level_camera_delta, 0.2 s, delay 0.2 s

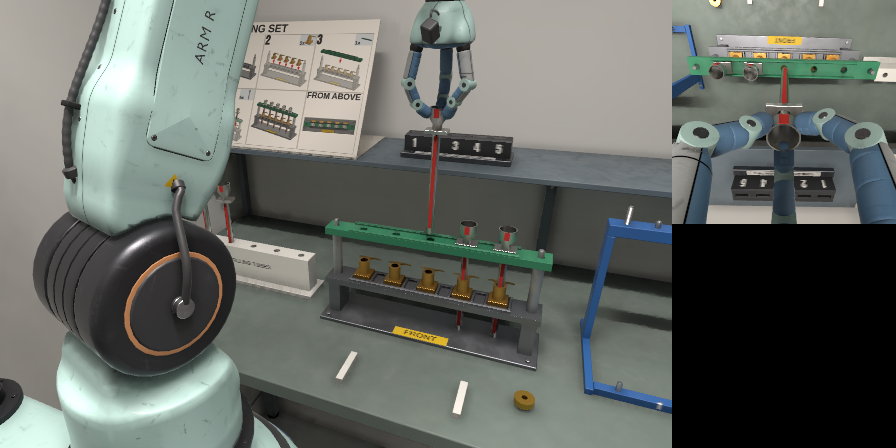R 152 143 713, 0 100 1, -61 0 79, 21, tips 0 -18 146, 16 9 145, -16 9 146. Base. Camera 558, -1 42 91, 100 3 0

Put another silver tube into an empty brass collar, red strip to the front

R502506501500500500485t500525486i471482478m530480477
